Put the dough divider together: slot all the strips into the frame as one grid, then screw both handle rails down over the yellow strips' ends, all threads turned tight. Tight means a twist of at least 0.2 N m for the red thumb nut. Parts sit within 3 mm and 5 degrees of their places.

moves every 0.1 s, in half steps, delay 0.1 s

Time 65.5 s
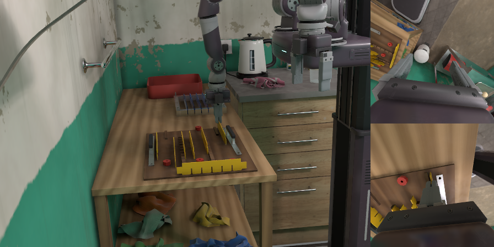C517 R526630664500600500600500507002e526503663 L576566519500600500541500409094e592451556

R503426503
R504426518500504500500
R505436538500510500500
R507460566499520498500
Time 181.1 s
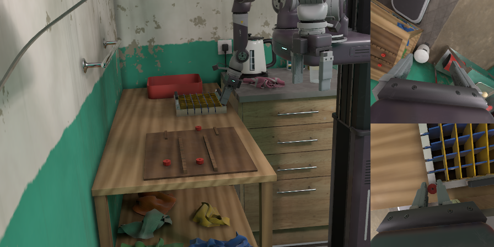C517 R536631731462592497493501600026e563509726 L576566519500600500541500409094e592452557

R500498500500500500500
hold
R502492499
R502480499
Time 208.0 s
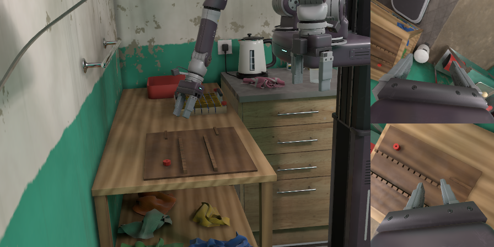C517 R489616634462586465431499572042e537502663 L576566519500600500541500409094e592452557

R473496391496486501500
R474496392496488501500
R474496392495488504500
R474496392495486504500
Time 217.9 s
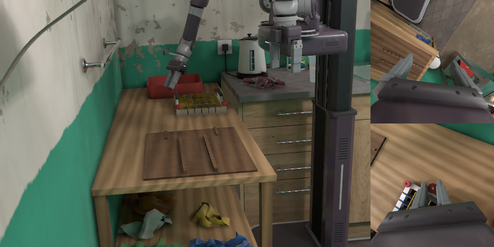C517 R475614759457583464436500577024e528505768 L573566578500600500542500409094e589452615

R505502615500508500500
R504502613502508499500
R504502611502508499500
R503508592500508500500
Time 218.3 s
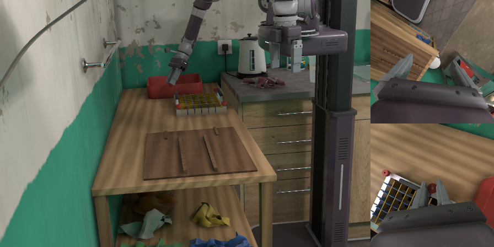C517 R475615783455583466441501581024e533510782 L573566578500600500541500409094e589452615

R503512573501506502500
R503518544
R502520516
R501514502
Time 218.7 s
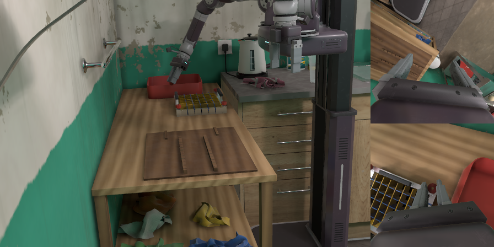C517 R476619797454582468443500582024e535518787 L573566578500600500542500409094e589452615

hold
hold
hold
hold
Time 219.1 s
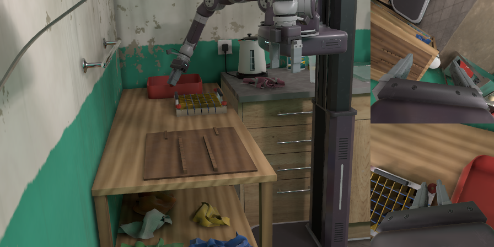C517 R476620797453583468444500583024e535518787 L573566578500600500541500409094e589452615

hold
hold
R503498497
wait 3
R506504498
R510512499500502500500
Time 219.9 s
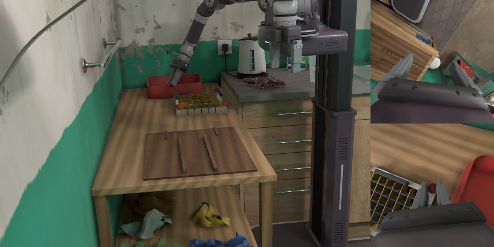C517 R476620797453583468444500583024e535518787 L573566578500600500542500409094e589452615

R515520501
R518524502
R518522502
R513514500
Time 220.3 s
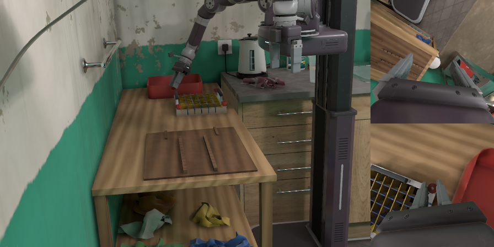C517 R479625797453582468444500583024e536522788 L573566578500600500542500409094e589452615

R506506500
hold
hold
hold
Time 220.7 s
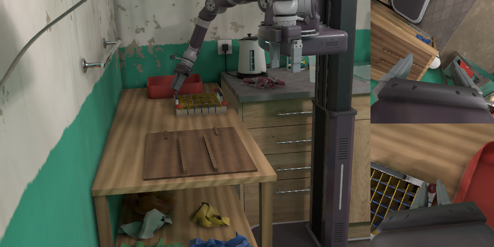C517 R480626797453583469444500583024e537523788 L573566578500600500542500409094e589452615

R502504499501500497500
R502510499
R501514497
R502514499
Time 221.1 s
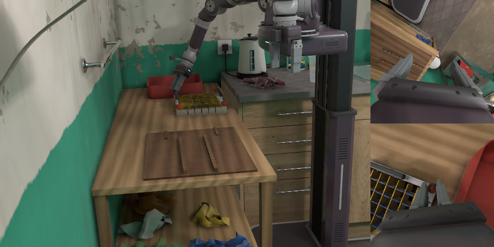C517 R480628797454583469444500583024e536524788 L573566578500600500541500409094e589452615

R502512499
hold
hold
hold
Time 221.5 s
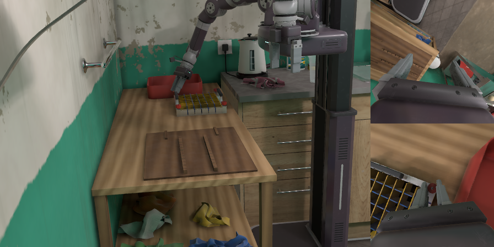C517 R480630797454583469444500583024e536526788 L573566578500600500542500409094e589452615

R502498499501500502510
R502498499501500502508
hold
hold
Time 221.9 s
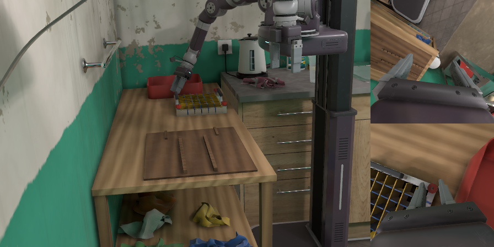C517 R480630797453583469444500583034e536526788 L573566578500600500542500409094e589452615

R501496497
R501484497
R501470497499500498500
R504448494502498495500
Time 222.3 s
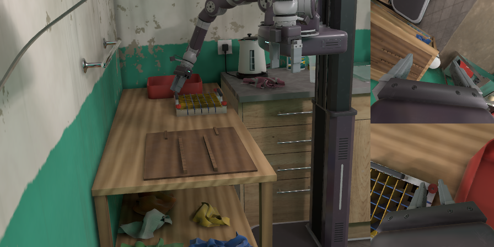C517 R480628797454583469444500583032e536525788 L573566578500600500542500409094e589452615

R506436487507496489500
R506448476514492480500
R510470469518488474500
R511488464520486472500
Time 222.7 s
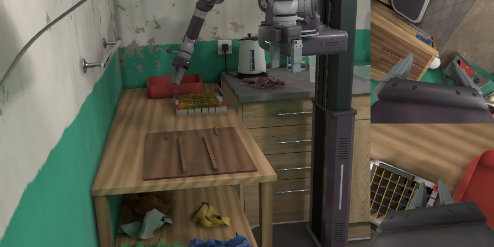C517 R481617794464589474441500581032e534511785 L573566578500600500542500409094e589452615

R511496466521486471500
R511500466523486470500
R511500466524486472500
R510500458523484475500
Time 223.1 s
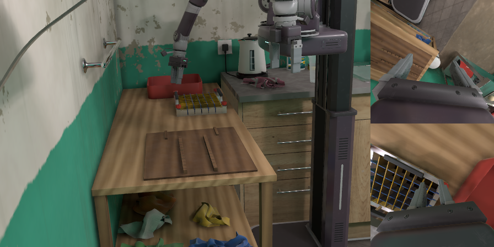C517 R483617786488599488432500573032e526505772 L573566578500600500541500409094e589452615

R512500449522482479500
R509500431516476486500
R507500408510468492500
R506498398505464496500
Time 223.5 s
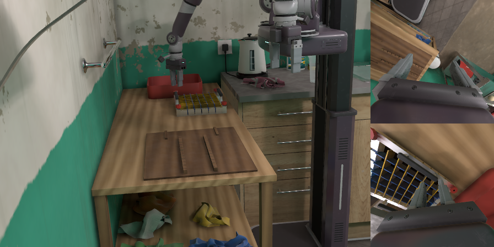C517 R484617771500600500420500560032e521502759 L573566578500600500542500409094e589452615

R507498395501462497500
R506500394498462501500
R506500394498464501500
R505500396498464501500
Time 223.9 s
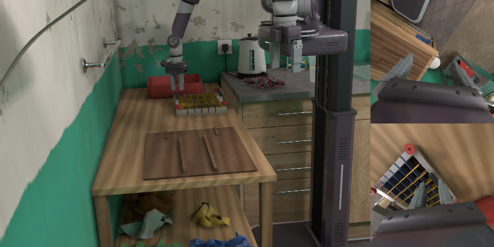C517 R485617748500600501406500535032e519500743 L573566578500600500542500409094e589452615

R507506402497466499500
R507522419497472499500
R504538441500478500500
R502538470498488501500
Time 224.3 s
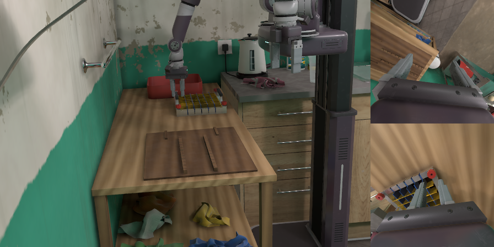C517 R486622730501600502401500514032e518503731 L573566578500600500541500409094e589452615

R501528491498496501500
R503514501
hold
hold
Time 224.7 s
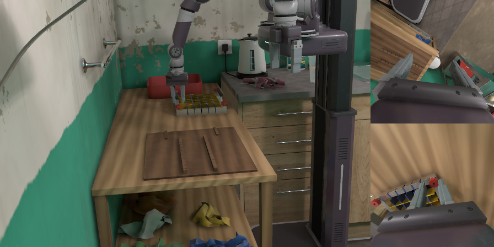C517 R486626729501600501401500512032e518507730 L573566578500600500542500409094e589452615

hold
hold
hold
R501498504
R499500504
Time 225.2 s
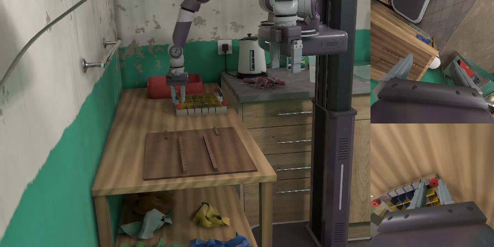C517 R486626729500600501401500513032e518507730 L573566578500600500542500409094e589452615

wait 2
R503498501
hold
R501502502
R499508503
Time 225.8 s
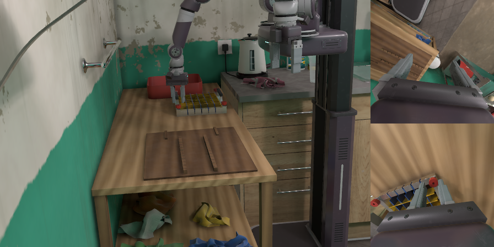C517 R485626729500600501401500513032e517507731 L573566578500600500542500409094e589452615

R499514503
R499520503
R499522503
R501518502
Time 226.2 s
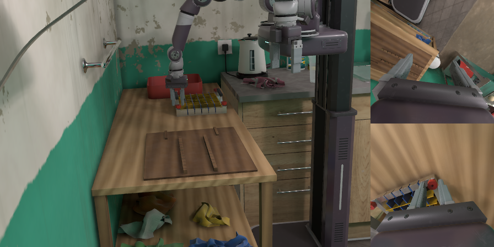C517 R485630730501600501401501513032e517510731 L573566578500600500541500409094e589452615

R503510501500476500500
R503504501500434500500
R501498502498404501500
R501496502498396501500
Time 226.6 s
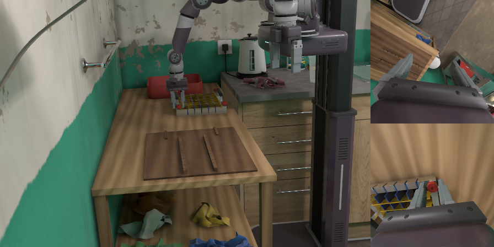C517 R485632730501600501404501472032e517513731 L573566578500600500542500409094e589452615

R503498501500392500500
R502500499500394500500
R502498499500392500500
R503498501500392500500
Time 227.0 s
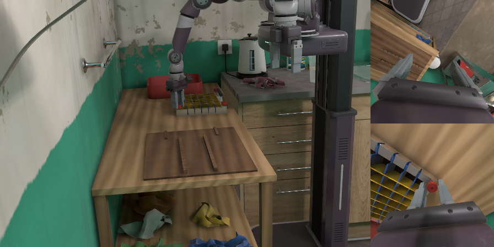C517 R485632730500600501445501417032e517513731 L573566578500600500542500409094e589452615

R501498502500394500500
R501500502500392500500
R503500501499392498500
R503498501499394498500
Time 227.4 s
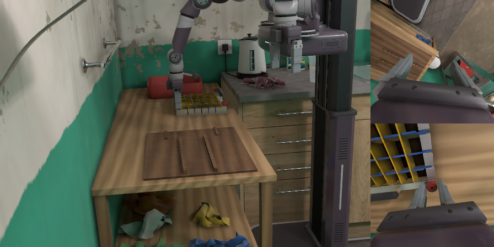C517 R484632730500600501522501402032e517513731 L573566578500600500542500409094e589452615

R503498501500392500500
R503498501500392500500
R503498501500392500500e494496500 Le501500502
R501498502498392501500
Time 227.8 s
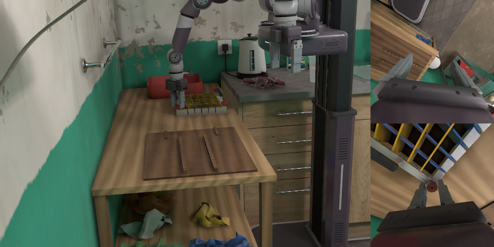C517 R485632729501600501590500457032e516513731 L573566578500600500542500409094e589452616

R501498502500394500500
R503498501500394500500
R503498501500440500485
R501498502500526500500
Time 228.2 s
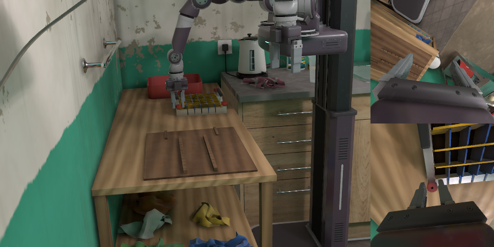C517 R485632730501600501598499522030e516513731 L573566578500600500542500409094e589452616

R501498502501586502500
R503498501501606502500
R503498501500606500500
R503498501500606500500
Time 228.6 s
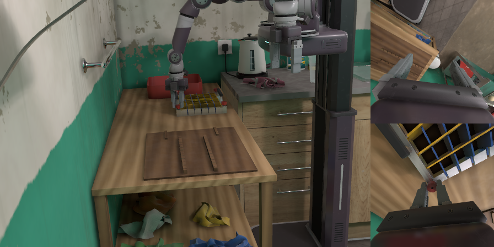C517 R485632730501600501589500454024e516513731 L573566578500600500542500409094e589452616

R503498501500608500490
R503498501500608500500
R503498501501606502500
R503498501501604502500
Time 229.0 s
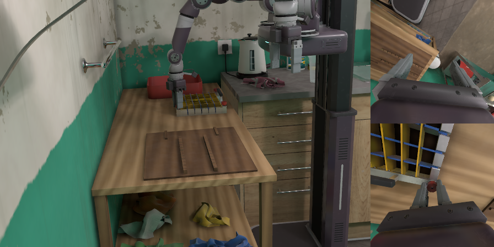C517 R485632730501600501529500404024e516513731 L573566578500600500542500409094e589452616

R503498501500606500500
R503498501500606500500
R503498501500606500500
R503498501500608500500
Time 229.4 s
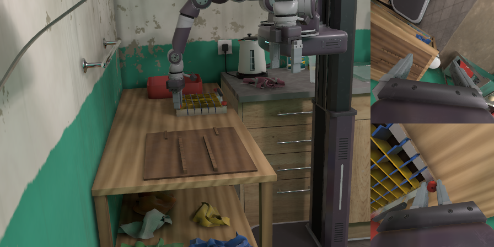C517 R485632730501600500453501412024e516513731 L573566578500600500542500409094e589452616

R503498501500606500500
R503498501500606500500
R503498501500604500500
R503498501502604499500
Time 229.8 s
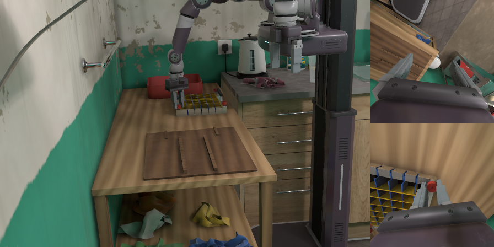C517 R485632730500600500404500472024e517513731 L573566578500600500542500409094e589452616

R503498501502606499500
R502498499500606500500
R502498499500608500500
R503498501500606500500
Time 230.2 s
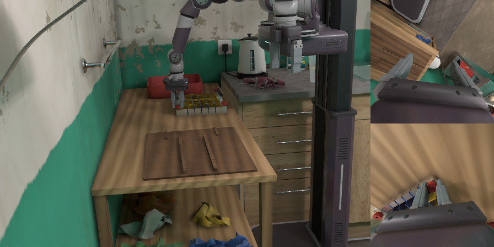C517 R485632730500600501412500548024e517513731 L573566578500600500541500409094e589452616

R503498501500606500500
R503498501500606500500
R503498501500584500500
R503498501500542500500
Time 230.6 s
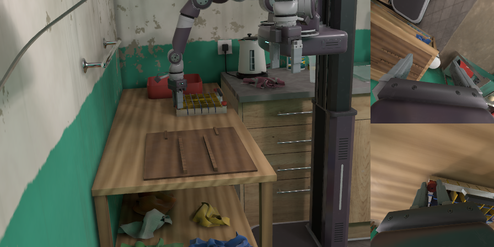C517 R485632730500600501462500592024e517513731 L573566578500600500542500409094e589452616

hold
hold
hold
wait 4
R503498501500454500510
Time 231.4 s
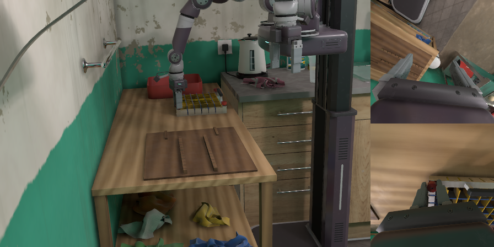C517 R485632730500600501471500596024e517513731 L573566578500600500542500409094e589452616

R503498501500406500508
R502498499500388500500
R502498499500388500500
R503498501500386500500
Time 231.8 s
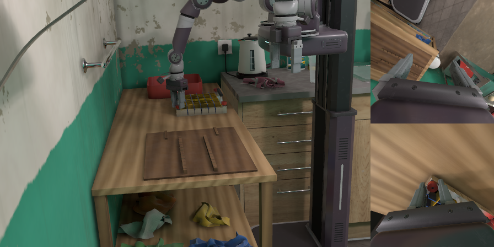C517 R485632729500600501413500550032e517513730 L573566578500600500542500409094e589452616

R501498502500388500500
R501498502499388498500
R503498501499388498500
R503500501498386501500e492498501 Le501500502
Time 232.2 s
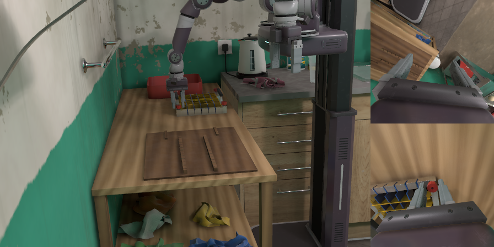C517 R485632729501600501405501469032e517513731 L573566578500600500541500409094e589452616

R501500502498388501500
R501498502500388500500
R503498501500388500500
R503498501500388500500
